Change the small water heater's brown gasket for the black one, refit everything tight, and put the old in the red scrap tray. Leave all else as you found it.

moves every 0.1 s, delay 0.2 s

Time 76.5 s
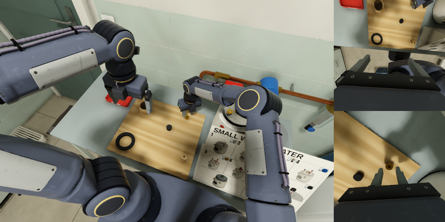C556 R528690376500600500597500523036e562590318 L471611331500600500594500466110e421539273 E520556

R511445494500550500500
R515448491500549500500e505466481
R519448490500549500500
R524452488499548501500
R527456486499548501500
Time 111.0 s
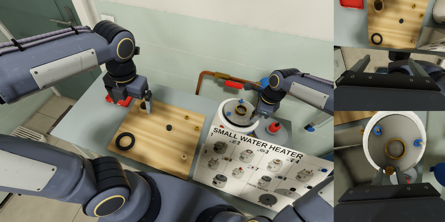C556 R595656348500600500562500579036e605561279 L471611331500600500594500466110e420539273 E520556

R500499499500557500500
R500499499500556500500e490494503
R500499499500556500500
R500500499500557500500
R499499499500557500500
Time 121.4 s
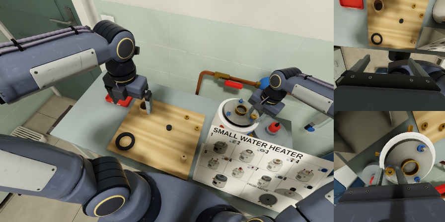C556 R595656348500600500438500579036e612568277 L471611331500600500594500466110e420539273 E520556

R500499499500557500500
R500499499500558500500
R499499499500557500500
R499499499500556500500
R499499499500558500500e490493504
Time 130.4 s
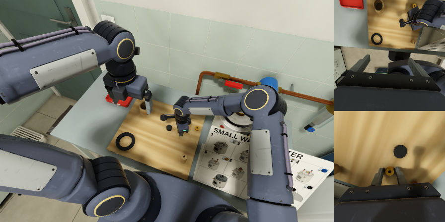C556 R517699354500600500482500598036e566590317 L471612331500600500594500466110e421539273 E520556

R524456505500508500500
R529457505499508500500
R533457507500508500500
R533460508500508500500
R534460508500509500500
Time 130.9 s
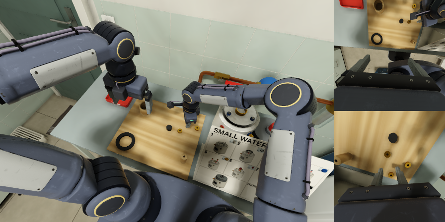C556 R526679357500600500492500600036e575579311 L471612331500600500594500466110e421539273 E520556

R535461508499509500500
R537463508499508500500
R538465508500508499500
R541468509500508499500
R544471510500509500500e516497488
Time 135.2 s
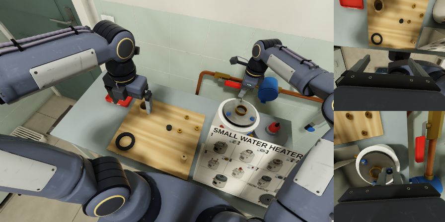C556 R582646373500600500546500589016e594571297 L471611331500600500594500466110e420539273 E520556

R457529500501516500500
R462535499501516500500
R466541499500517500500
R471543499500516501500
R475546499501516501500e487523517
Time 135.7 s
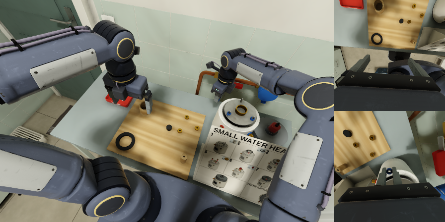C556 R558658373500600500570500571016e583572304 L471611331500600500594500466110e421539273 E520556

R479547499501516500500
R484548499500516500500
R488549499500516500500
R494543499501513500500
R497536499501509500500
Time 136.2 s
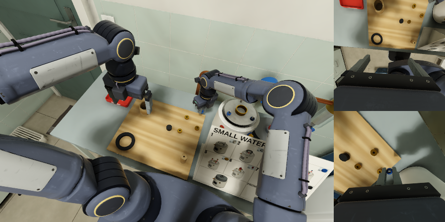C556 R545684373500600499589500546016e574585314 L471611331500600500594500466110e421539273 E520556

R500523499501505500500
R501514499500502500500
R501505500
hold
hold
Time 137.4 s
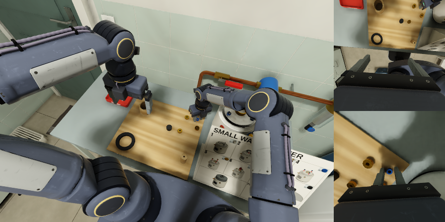C556 R543702373500600500595500532036e570595318 L471611331500600500594500466110e421539273 E520556

hold
R500494500
R500487500
R501475499
R502460498
R503449497e509470488
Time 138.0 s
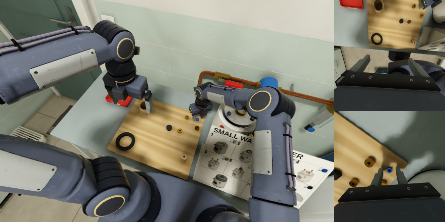C556 R543696373500600500595500532036e571591317 L471611331500600500594500466110e421539273 E520556

R505446496
R508445494
R509446492
R513447490
R517448488
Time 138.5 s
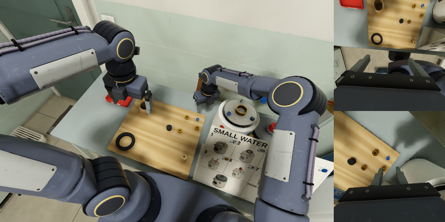C556 R545671372500600500595500532036e575577310 L471612331500600500594500466110e421539273 E520556

R521451485
R524454482
R529463480
R534475477
R534488476e522489475
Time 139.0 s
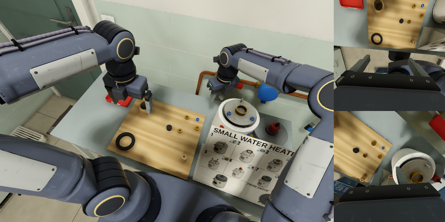C556 R558643363500600500595500532036e583558294 L471611331500600500594500466110e421539273 E520556

R528503480
R519514486
R508522493
R502519497
R500509499
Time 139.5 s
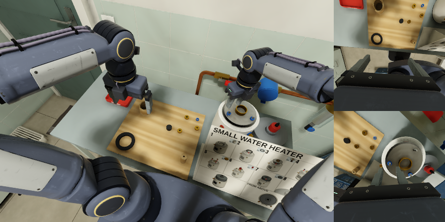C556 R570644355500600500595500532036e591555286 L471611331500600500594500466110e420539273 E520556

hold
R500499499
hold
R500505500
R500516500
R500523500
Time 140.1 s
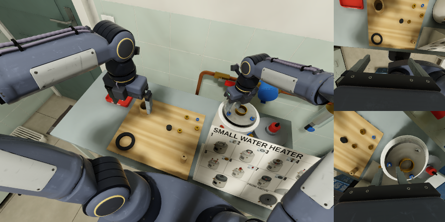C556 R570648355500600500595500532036e591557287 L471611331500600500594500466110e421539273 E520556

R500523499
R500516499
R500508499
hold
hold
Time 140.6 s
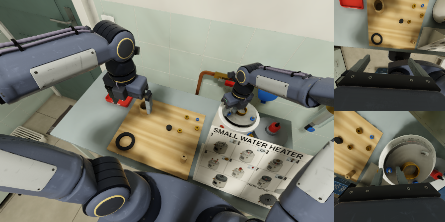C556 R570658355500600500595500532036e591561291 L471611331500600500594500466110e421539273 E520556

R500499499500500500470
hold
hold
hold
hold
hold
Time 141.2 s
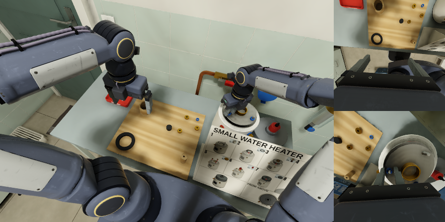C556 R570659355500600499595500532018e592561291 L471611331500600500594500466110e421539273 E520556

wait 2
R500493499
R500485499
R500481499
R498481499
R494480501
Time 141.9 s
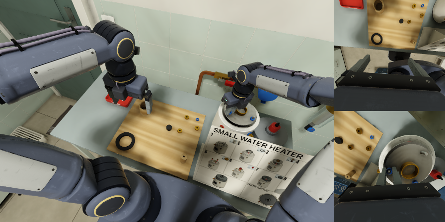C556 R570656355500600500595500532016e591560290 L471611331500600500594500466110e421539273 E520556

R487480503
R473488506
R461497510
R455506512
R454513512
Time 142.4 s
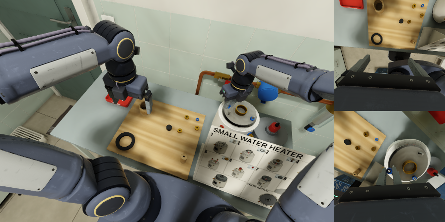C556 R564647357500600500595500532016e588557289 L471611331500600500594500466110e420539273 E520556

R457521511
R460527510e479520524
R464532509
R467536508
R470539508
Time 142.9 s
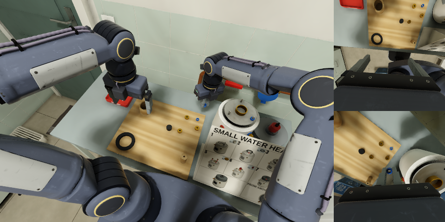C556 R538657364500600499595500532016e572567305 L471611331500600500594500466110e421539273 E520556

R471540508
R472541507
R473542506
R475543506
R478542505
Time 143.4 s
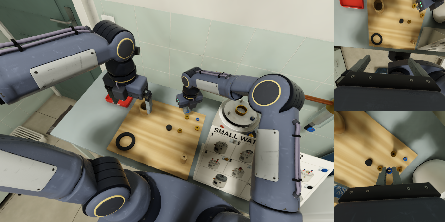C556 R522679369501600499595500532016e559582315 L471611331500600500594500466110e421539273 E520556

R486537503
R494530501
R498521500
R500512499
R500505499
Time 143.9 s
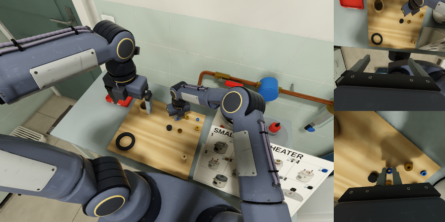C556 R514698371500600499595500532016e552595319 L471611331500600500594500466110e421539273 E520556

hold
R501500499
hold
R501500499501500500520
hold
hold
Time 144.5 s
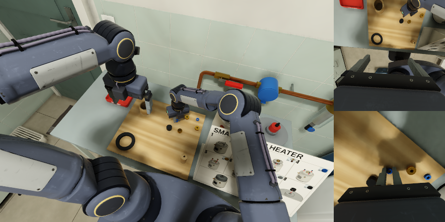C556 R514702371500600500595500532016e551597320 L471611331500600500594500466110e421539273 E520556

hold
hold
hold
R500497499
R500491499
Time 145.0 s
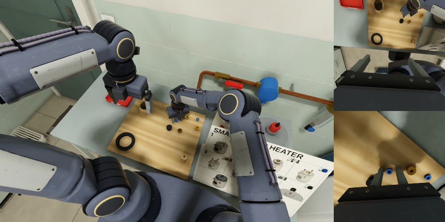C556 R514702371500600500595500532036e551597320 L471611331500600500594500466110e421539273 E520556

R502483498e507490498
R508471497
R516462494
R524459492
R529460490
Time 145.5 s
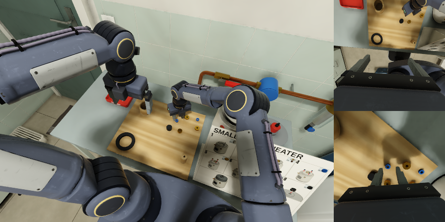C556 R517690370500600501595499532036e556588317 L471612331500600500594500466110e421539273 E520556

R533460489
R535462489
R536462489
R536463489
R537465488499500500500
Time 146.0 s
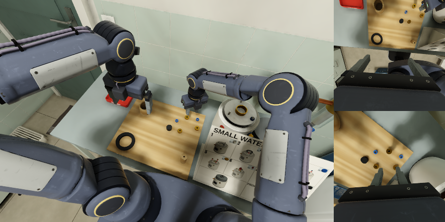C556 R533671366500600501595500532036e567574310 L471612331500600500594500466110e421539273 E520556

R538466488e527482477
R540468488
R542470487
R542475486
R544479486
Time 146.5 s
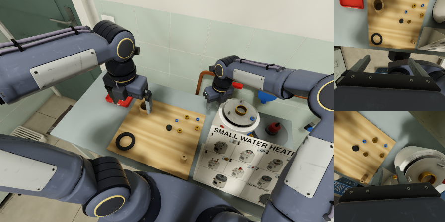C556 R553653360500600500595500532036e582561297 L471611331500600500594500466110e421539273 E520556

R548481486
R547485486
R548488485
R548492485
R540500487
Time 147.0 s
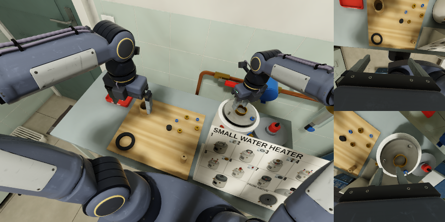C556 R578643353500600500595500532036e593555283 L471611331500600500594500466110e421539273 E520556

R530508491
R516515494
R506518497e508508503
R501511499
hold
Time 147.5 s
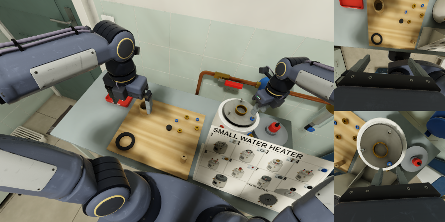C556 R595646348500600500595500532036e599555277 L471611331500600500594500466110e420539273 E520556

R499499499
hold
hold
hold
R500510500
R499521500
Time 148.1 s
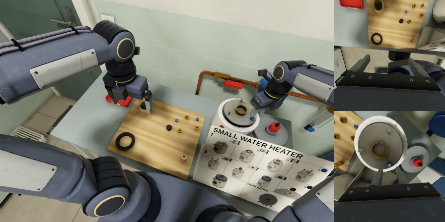C556 R595648348500600500595500532036e601556277 L471611331500600500594500466110e420539273 E520556

R499525499
R500520499
R500512499
R500505499
hold
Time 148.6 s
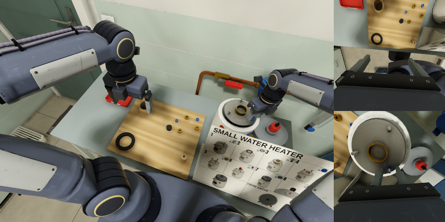C556 R595658348500600500595500532036e602560281 L471611331500600500594500466110e420539273 E520556

hold
R500499499500499500470
hold
hold
hold
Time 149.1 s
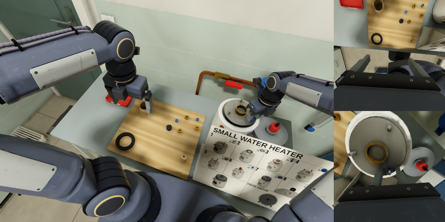C556 R595659348500600500594500533036e602560281 L471611331500600500594500466110e420539273 E520556

hold
hold
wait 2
R500492499
R500485499
R499481499
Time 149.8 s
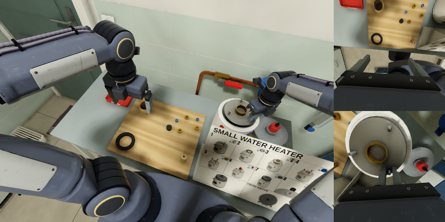C556 R595659348500600500594500533017e602560281 L471611331500600500594500466110e420539273 E520556

R498481499
R492480499
R484479497
R469485495
R456491494
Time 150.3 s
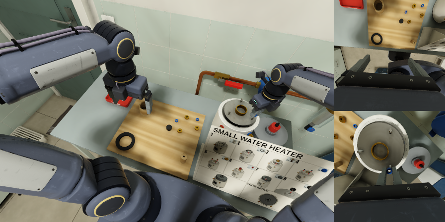C556 R593650348500600500594500533017e600556278 L471611331500600500594500466110e420539273 E520556

R450498493
R448502492
R450505492
R450508493
R451512494e484503516
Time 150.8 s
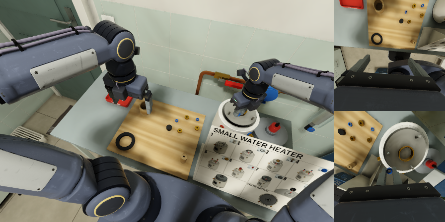C556 R571646345501600500594499533017e592551279 L471611331500600500594500466110e421539273 E520556

R453516494e483506519
R453521495e480508522
R455523496
R457526496
R459529496
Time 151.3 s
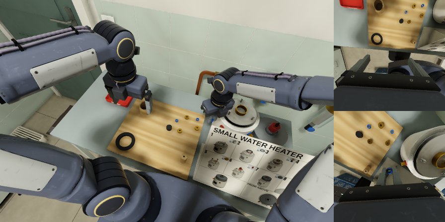C556 R544654343500600500594500533017e582553289 L471611331500600500594500466110e421539273 E520556

R462532496
R464536496
R469539497
R473542497
R479545497
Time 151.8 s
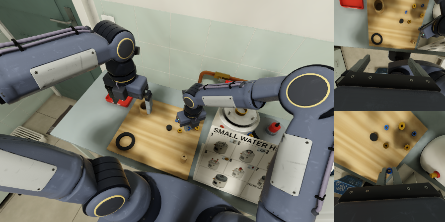C556 R522671341500600499594500533017e566561302 L471611331500600500594500466110e421539273 E520556

R486544498
R492541498e485528516
R497532499e491523512
R500522499e495516507
R500513499
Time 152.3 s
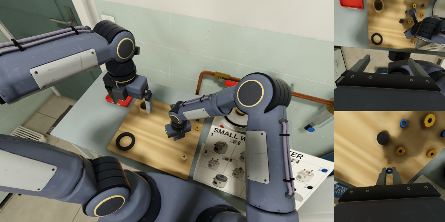C556 R512697340500600499594500533017e553578314 L472612331500600500594500466110e421539273 E520556

R500506499
hold
hold
R501500499500500500519
hold
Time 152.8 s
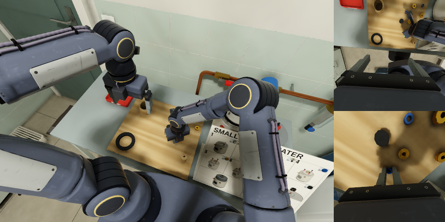C556 R512702340500600500594500533017e551581315 L471611331500600500594500466110e421539273 E520556

hold
hold
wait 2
R501498498
R501491498
R501482499500501500534
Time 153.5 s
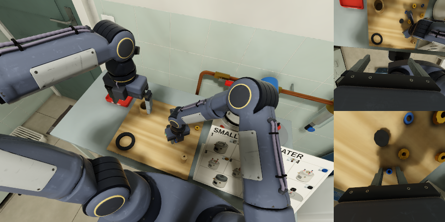C556 R512702340500600500594500533036e551581315 L471611331500600500594500466110e421539273 E520556

R506469501500504500500
R513457503500507500500
R521453505500509500500
R527455507500509500500
R531457508500509500500
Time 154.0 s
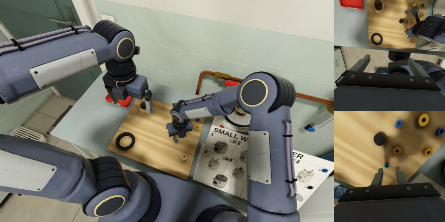C556 R516686341500600500597500526040e559568308 L471611331500600500594500466110e421539273 E520556

R534457509500510500500
R534461509500509500500e528484481
R536461510500509500500
R538463509500509500500
R539464510500509500500
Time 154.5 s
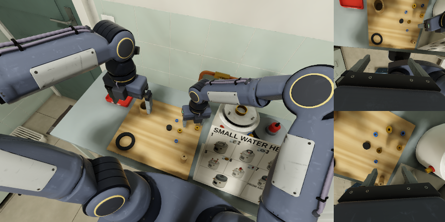C556 R531665346500600500600500510070e571558298 L471611331500600500594500466110e421539273 E520556

R542468510500509500500
R544473510499509500500
R547478510499510499500
R551482510500510499500
R550487510500509500500
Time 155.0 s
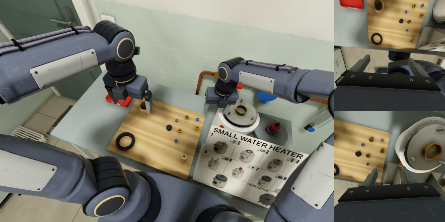C556 R553648352499600500600501493070e582553288 L471611331500600500594500466110e421539273 E520556

R550491510500509500500
R544500508500508500500
R533509506500506500500
R520515504501504499500
R507518501501503499500
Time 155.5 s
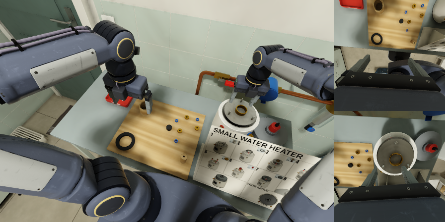C556 R581643358499600499597500475070e590556286 L471611331500600500594500466110e420539273 E520556

R501512498
R500504498
hold
hold
R499510500
